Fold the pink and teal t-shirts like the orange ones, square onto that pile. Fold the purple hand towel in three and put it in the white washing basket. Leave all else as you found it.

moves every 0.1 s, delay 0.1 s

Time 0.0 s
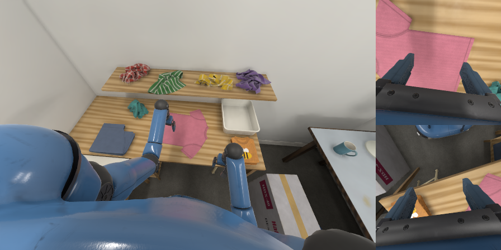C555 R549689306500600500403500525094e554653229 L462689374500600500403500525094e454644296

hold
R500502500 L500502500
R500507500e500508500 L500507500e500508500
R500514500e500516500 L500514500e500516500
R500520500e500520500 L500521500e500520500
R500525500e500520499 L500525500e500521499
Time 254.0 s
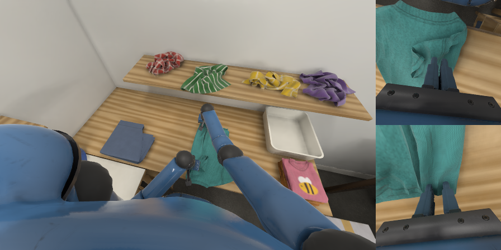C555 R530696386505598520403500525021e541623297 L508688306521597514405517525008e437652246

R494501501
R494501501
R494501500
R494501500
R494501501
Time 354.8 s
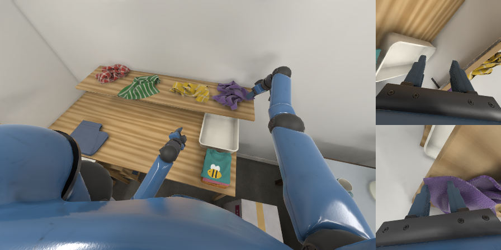C555 R601643407483591537410500457037e584591311 L491662349521557579465429561050e437650238

R497503498500500500505
R496503498500500500505
R496503498499500500505
R496504498499500501505
R495504498499500501505
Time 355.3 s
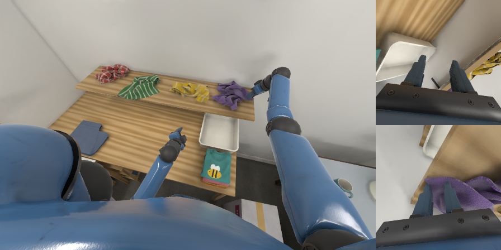C555 R600643407483591537410500457022e583595310 L491662349521557579465429561050e437650238

R496504498500500500505
R496503498500500500505
R496504498499500500505
R497504499499500500505
R498503500499500500505
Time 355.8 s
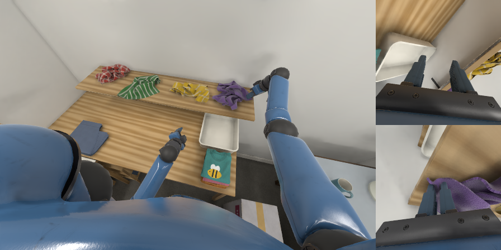C555 R598643406483591537409500458013e582597309 L491662349521557579465429561050e437650238

R499503500500500500505
R499504500500500500505
R499504500500500501505
R499504500499500501505
hold
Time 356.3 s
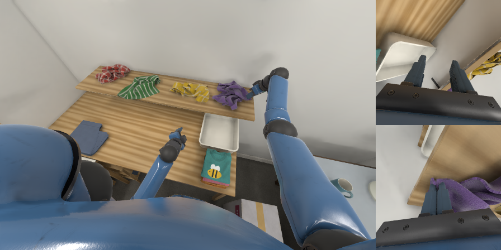C555 R598643406483591537409500458006e582597309 L491662349521557579465429560050e437650238

R499504500500500500505
hold
hold
R499491499502498499500
R498481497504495499500
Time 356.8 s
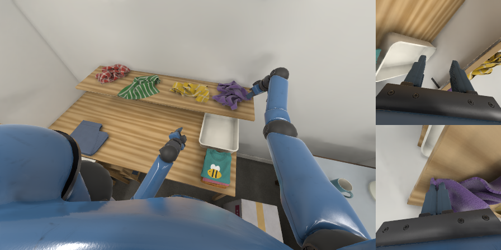C555 R598643406483591537410501457005e581599309 L491662349521557579465429561050e437650238

R497476496505494499500
R497474496505494498500
R497472496506495498500
R497471496506495498500
R496472496507494497500
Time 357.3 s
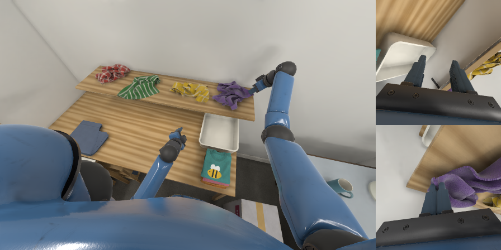C555 R597629404482587545414509449005e581604306 L491662349521557579465429561050e437650238

R496471496508493495500
R495470496508493494500
R493468495508494494500
R493468494508494495500
R493467495509493495500
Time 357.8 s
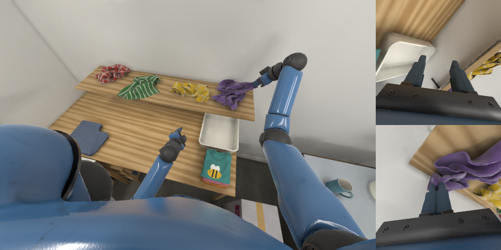C555 R594612401485582556423525442005e580607304 L491662349521557579465429561050e437650238

R493467495509493494500
R493467495509494494500
R493468495508494494500
R493467495508494494500
R493467495509494495500
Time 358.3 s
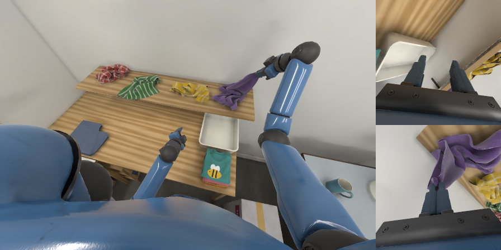C555 R590596399486574566433541438005e579607305 L491662349521557579465429561050e437650238

R493468495509493494500
R494468495508494493500
R494468495507496492500
R494469496507496491500
R494469496507496491500
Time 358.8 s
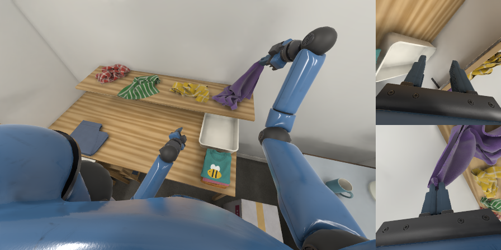C555 R587578396487565575446559440005e579604307 L491662349521557579465429561050e437650238

R494469496507496491500
R494469495507496491505
R495469495507496491500
R495469496507496492500
R495469496507496492500
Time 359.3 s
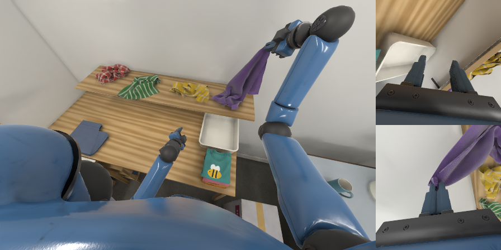C555 R583559393492556583464576445005e578597310 L491662349521557579465429561050e437650238

R495469496507496491500
R495469496507496491500
R495470495507496491500
R495470495508496491500
R495471496507497492500
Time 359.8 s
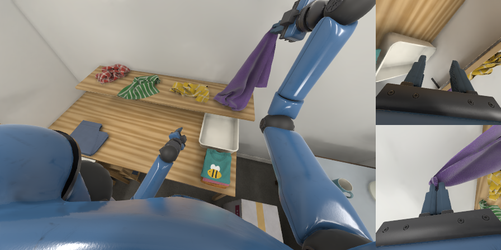C555 R581544391494547588480586453005e577592313 L491662349521557579465429561050e437650238

R497482498504498495500
hold
hold
R501500500
hold
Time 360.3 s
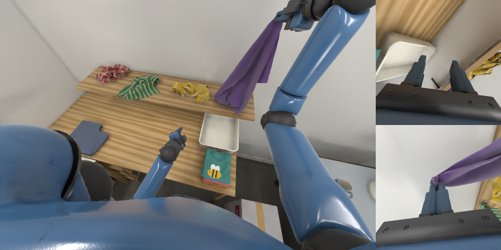C555 R579537391494542591488590458005e577588314 L491662349521557579465429561050e437650238

R500499499
R499499498
R499499498
R500499499
hold
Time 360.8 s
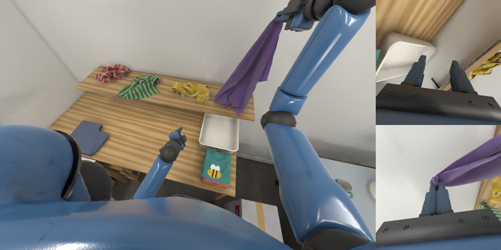C555 R579536390494542591488590458005e577588314 L491662349521557579465429561050e437650238

hold
hold
hold
hold
hold
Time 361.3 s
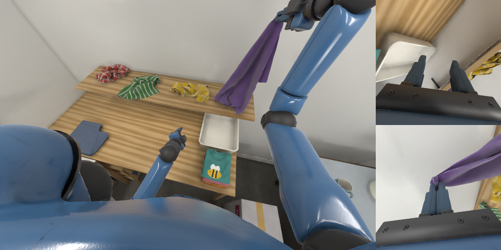C555 R580536390494542591488590458005e577588314 L491662349521557579465429561050e437650238

hold
hold
hold
hold
hold
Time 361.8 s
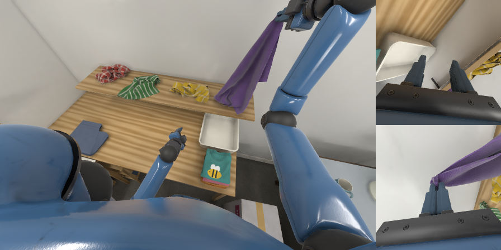C555 R580536390494542591488590458005e577588314 L491662349521557579465429561050e437650238

hold
hold
hold
B498500500
B490501500
B478502500
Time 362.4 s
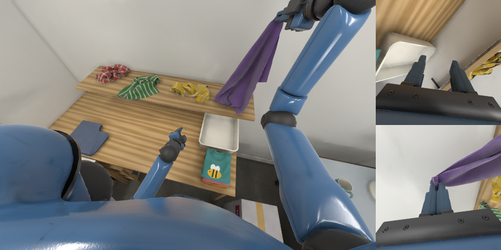C555 R579537390494542591488590458005e576588313 L491663349521557579465429561050e436650236

B466503500
B457504500
B448505500
B442505500
B438505500
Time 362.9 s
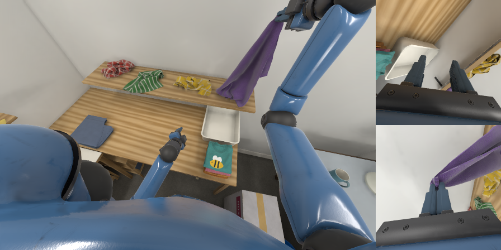C555 R580537390494542591488590458005e576588313 L491663349521557579465429561050e437650237

B437505499
B438505499
B441505500
B446505500
B453504500
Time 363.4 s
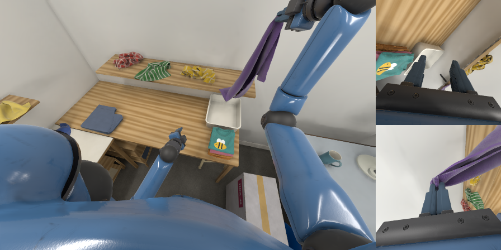C555 R580536390494542591488590458005e577588314 L491662349521557579465429560050e437650238

B462503500
B473503500
B484502500
B495502500
B500506500
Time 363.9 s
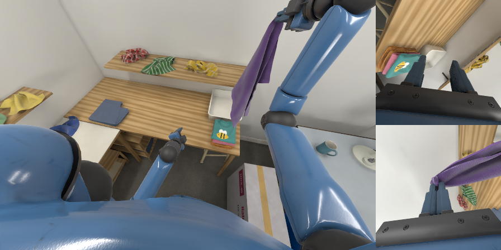C554 R580536390494541591488590458005e577588316 L491662350521557580464429560050e437650239

B501516500
B499526500
B498535500
B497543500
B497549500
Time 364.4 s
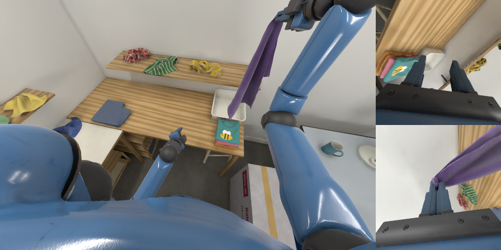C555 R579537390494542591488590458005e575588313 L490662349520557579465429561050e435650237

B497552499
B498553499
B498553500
B498550500
B498546500
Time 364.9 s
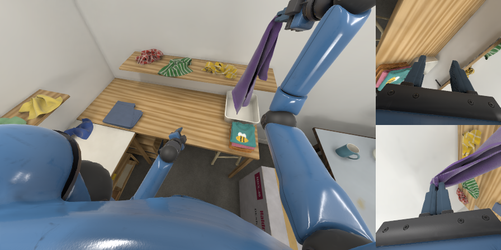C555 R579537390494542591488590458005e574588314 L491663349521557579465429561050e434650238

B499541500
B499534500
B499525500
B499516500
hold
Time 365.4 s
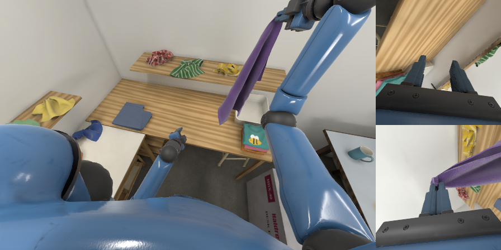C555 R580536390495542591489590458005e578588314 L491663349521557579464429561050e438650237

hold
hold
hold
hold
hold
